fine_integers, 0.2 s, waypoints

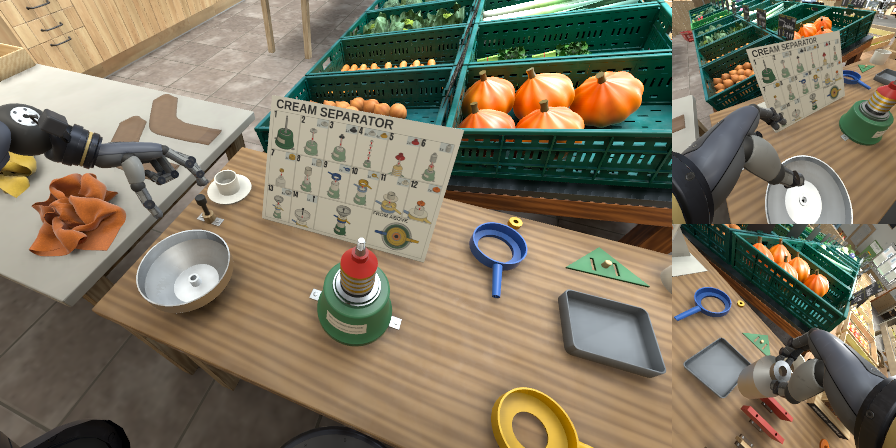R 412 -560 1054, 0 0 -100, 100 6 0, 27, tips 16 23 124, 24 64 125, 6 65 125, -10 43 56, -22 42 51. L 491 361 991, -25 -53 -81, -90 44 -1, 84, tips 15 3 124, 24 -97 125, 6 -96 125, -10 -40 66, -21 -40 59. Base. Head 9 50. Camera 126 11 1407, 63 10 -77, 15 -99 0
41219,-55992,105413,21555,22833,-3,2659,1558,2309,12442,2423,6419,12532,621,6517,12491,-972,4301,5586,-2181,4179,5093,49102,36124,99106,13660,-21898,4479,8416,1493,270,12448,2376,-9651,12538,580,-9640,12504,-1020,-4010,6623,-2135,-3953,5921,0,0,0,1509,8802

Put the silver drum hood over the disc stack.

41602,-50460,106301,19741,24508,83,1189,1811,4851,11728,2197,5113,12117,604,5320,12000,-981,4324,5565,-2129,4127,5054,49054,36074,99098,13760,-21939,4358,8502,1484,313,12418,2387,-9648,12545,587,-9651,12506,-1026,-4000,6619,-2101,-3959,5930,-21,0,-2,1527,8802
